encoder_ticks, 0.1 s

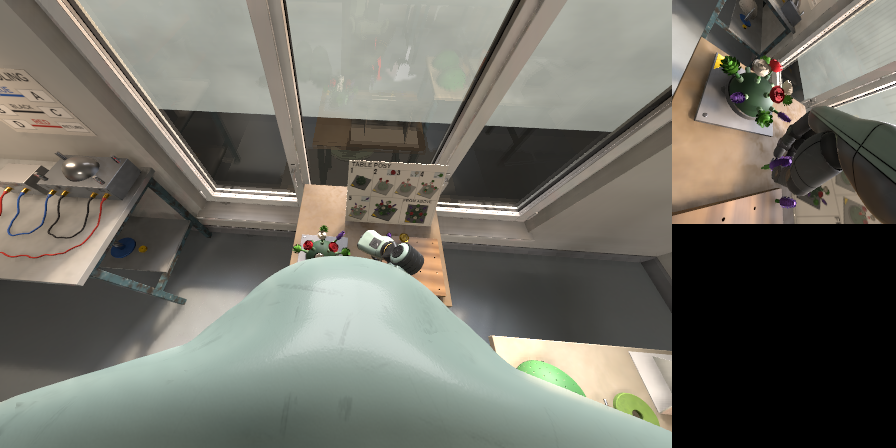R joints 36 -10 119 35 -90 -91, 439 -118 134, 25 -22 -94, 59 81 -4, 13, tips 20 40 148, 31 71 150, 7 72 149, -13 52 67. Torso joints 764. Base. Camera 96 4 943, 49 3 -87, 6 -100 0
2456,1936,3399,2446,1025,1017,13,20,40,148,31,71,150,7,72,149,-13,52,67,764,0,0,2048

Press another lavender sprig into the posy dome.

2346,1966,3404,2381,1029,1095,0,24,71,135,28,55,143,7,57,142,-13,52,67,764,0,0,2048
